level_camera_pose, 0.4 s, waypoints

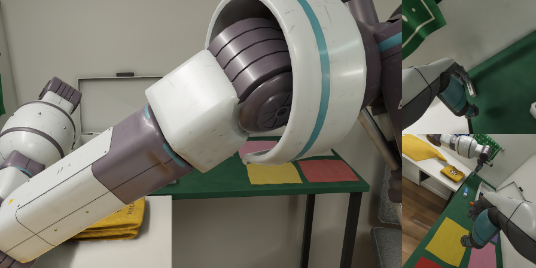R 209 354 1066, 0 100 0, -100 0 -7, 57, tips 21 19 153, 30 96 154, 6 96 155. L -478 467 952, -3 100 -1, 99 3 11, 80, tips 21 -8 153, 30 -108 155, 5 -108 155. Base. Camera 519, 0 35 94, 100 1 0
R552588516500600500400500493057t500500500i500500500m500500500 L380617488497600499599503511080t500500500i500500500m500500500 B500500500

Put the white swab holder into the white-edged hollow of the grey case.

Ri500500499m500499500 L372619487497600499599503511080i500501500
